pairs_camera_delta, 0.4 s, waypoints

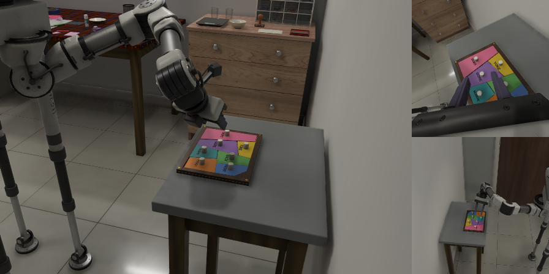R 19 -38 914, 35 33 88, 86 27 -44, 45. Base. Camera 1262, 3 -88 -48

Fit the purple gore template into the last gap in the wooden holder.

position x=-12 y=-14 z=-32 rotation rx=+0.0 ry=-0.1 rz=+0.4 grip=+63 | base forward=+0 left=+0 turn_left=+0.0
